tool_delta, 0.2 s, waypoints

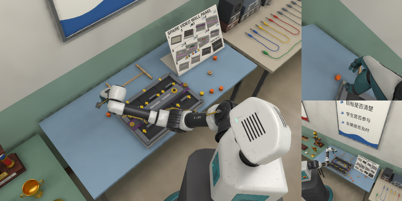R -239 1242 833, 1 100 0, -63 0 78, 40, tips 15 19 124, 24 74 125, 6 75 125, -10 40 65, -22 39 59. Base. Camera 1367, -1 82 57, 100 1 0

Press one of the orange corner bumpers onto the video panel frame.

R511510533500501496501t500499500i500501500r500500500l500500499 B500500500
